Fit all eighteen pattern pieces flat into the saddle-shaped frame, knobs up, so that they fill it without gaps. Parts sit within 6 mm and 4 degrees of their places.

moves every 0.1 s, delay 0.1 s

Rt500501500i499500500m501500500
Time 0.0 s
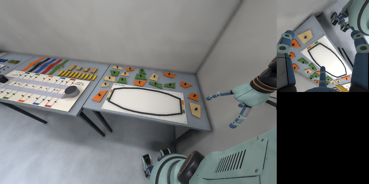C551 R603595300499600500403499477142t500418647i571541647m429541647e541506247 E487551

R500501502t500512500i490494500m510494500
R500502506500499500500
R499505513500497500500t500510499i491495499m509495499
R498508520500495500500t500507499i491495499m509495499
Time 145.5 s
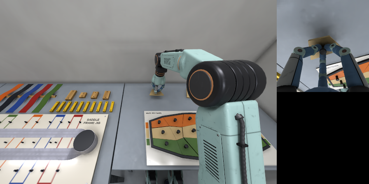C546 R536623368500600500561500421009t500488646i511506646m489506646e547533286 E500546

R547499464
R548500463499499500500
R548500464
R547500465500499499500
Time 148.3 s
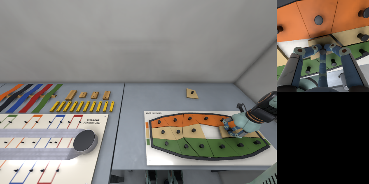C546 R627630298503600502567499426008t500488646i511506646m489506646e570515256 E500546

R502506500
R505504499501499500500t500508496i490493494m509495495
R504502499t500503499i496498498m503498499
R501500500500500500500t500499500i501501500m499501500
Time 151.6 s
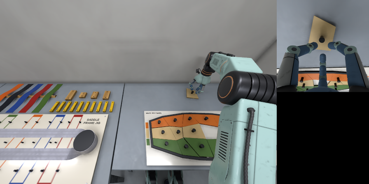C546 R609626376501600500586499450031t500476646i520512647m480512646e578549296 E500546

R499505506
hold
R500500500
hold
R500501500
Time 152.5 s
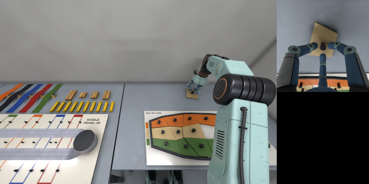C546 R609631377501600500587500450026t500479647i518510647m481511647e578551297 E500546

R500510500t500506500i495497500m505497500
R500506500t500506500i495497500m505497500
Rt500505500i495497500m505497500
Rt500506500i495497500m505497500
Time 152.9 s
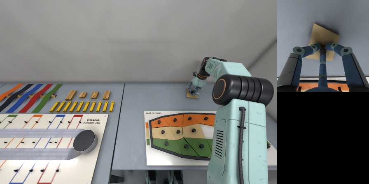C546 R609634377501600500587500450015t500485647i513508647m486508647e578551298 E500546

Rt500506500i495497500m505497500
Rt500502499i498498499m502499499
Rt500505496i492495495m507496495
R501495500t500509494i487492492m512493492
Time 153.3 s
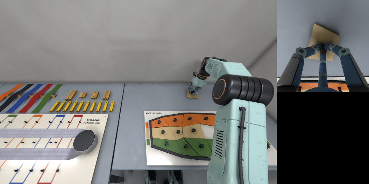C546 R609634377501600500587500450010t500487647i511506647m488507647e578551298 E500546

R500487499t500512494i485492491m515492491
R500479495500503500500i486492491m514492492
R499475488500506500500
R499479476499512501500
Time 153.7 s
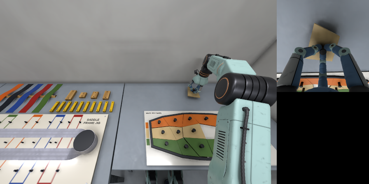C546 R609626374501600501584500446008t500488647i510506647m489506646e577547295 E500546

R498484465499519501500
R498492453499526500500
R498497441499532499500
R497499437499533500500
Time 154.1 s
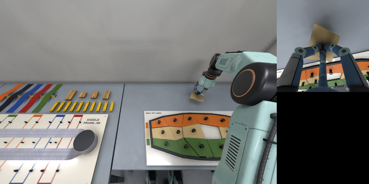C546 R608622358500600500564499423008t500488647i510506647m489506646e574535285 E500546

R497499436499534500500
R497499437499534500500
R497499436499534499500
R497500437498534499500
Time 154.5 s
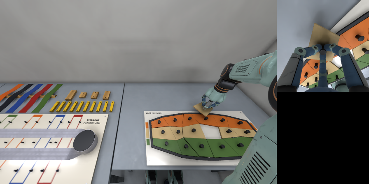C546 R607622330501600499518499402008t500488647i510506647m489506646e568520267 E500546

R497501438498534500500
R498503447498529500500
R499506459499522499500
R500513474499514499500
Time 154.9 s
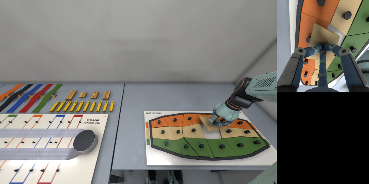C546 R606623306501600497472498404008t500488647i510506647m489506646e561512252 E500546

R500517484499509500500
R500512493
R500504498
hold
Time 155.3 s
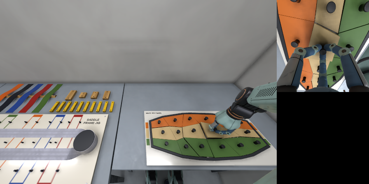C546 R606628299501600497461497408008t500488647i510506647m489506646e560511250 E500546

hold
R500501500501500500500
R501503499502499500500
R501505499
R500506500
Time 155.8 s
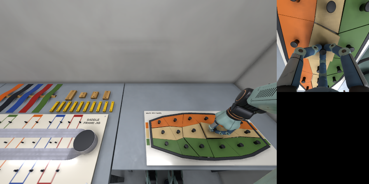C546 R606629299501600498462498408008t500488647i510506647m489506646e560511250 E500546

R500507500501500500500
R500507500
R500505500
R500504501t500508496i490494494m511494494
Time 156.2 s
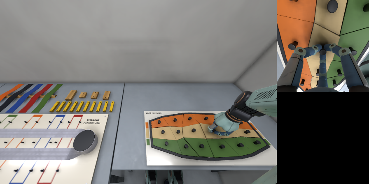C546 R606632299501600499462500407008t500488647i510506647m489506646e561512252 E500546

Rt500503499i496498498m504498498
R500500500t500499500i501500500m499501500
Rt500497500i503501500m497501500
Rt500495500i504502500m496502500
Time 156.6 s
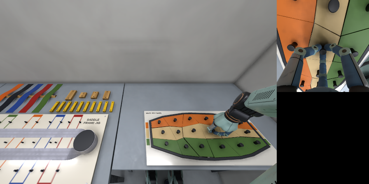C546 R606633299501600499462500407011t500487647i511507647m488507647e562512252 E500546

Rt500489499i510506499m491505499
Rt500491500i508505500m493504500
Rt500495500i505503500m496503500
hold
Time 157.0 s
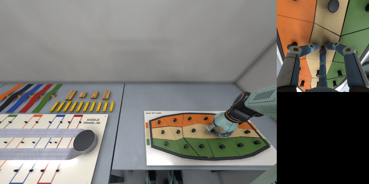C546 R606633299501600499462500407028t500477646i519511646m481511646e562512252 E500546

hold
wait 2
R500491500
R500481500
R500472501
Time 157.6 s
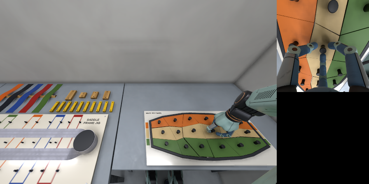C546 R606630299501600499462500407030t500476647i520512647m480512646e561512251 E500546

R500465504t500494500i505503500m495503500
R500458510t500482500i516509500m484509500
R500455517t500480500i518510500m482510500
R500454523i514508500
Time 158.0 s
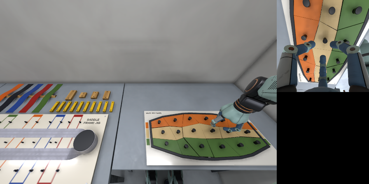C546 R606611304501600500462500407059t500461647i532518647m468518647e556509245 E500546

R500458526
R500467524
R500479518
R500489510501500501500
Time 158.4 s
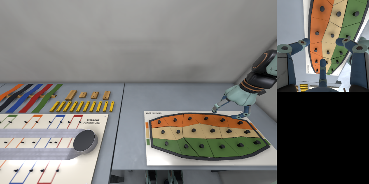C546 R606598312501600499462500407073t500455647i539522647m462522646e556510245 E500546

hold
hold
hold
hold
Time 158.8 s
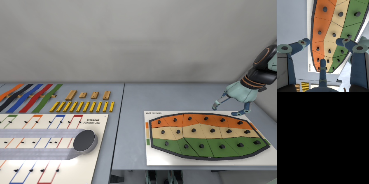C546 R606596314500600500462500407073t500455647i539522647m461522646e557510246 E500546

hold
hold
hold
hold
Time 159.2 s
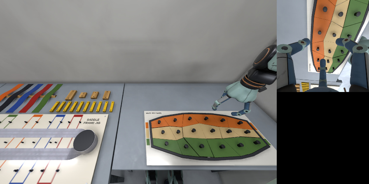C546 R606596314500600500462500407073t500455647i539522647m461522646e557510246 E500546

hold
hold
hold
hold
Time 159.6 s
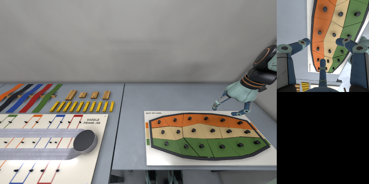C546 R606596314500600500462500407073t500455647i539522647m461522646e557510246 E500546

done
